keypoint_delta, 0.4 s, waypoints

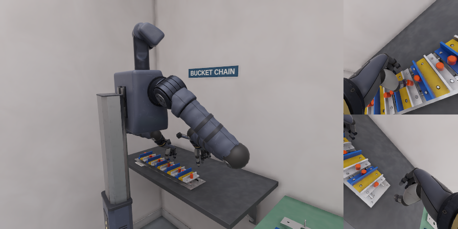R 152 468 1053, 0 100 1, 56 -1 83, 17, tips 15 24 124, 15 70 126, 6 43 74, -10 40 66, -22 39 59. L -17 540 1272, 1 100 2, -74 2 -67, 16, tips 15 -25 124, 16 -69 125, 6 -44 71, -10 -41 62, -22 -40 56. Base. Camera 617, 0 18 98, 100 2 0

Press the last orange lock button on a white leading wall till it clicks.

R500500499502500504497500497t500500501i500500500m500501500r500500500l501500500 L499502499499500499505500505t500500500i500501500m500500503r500500503l501500503 B500500500
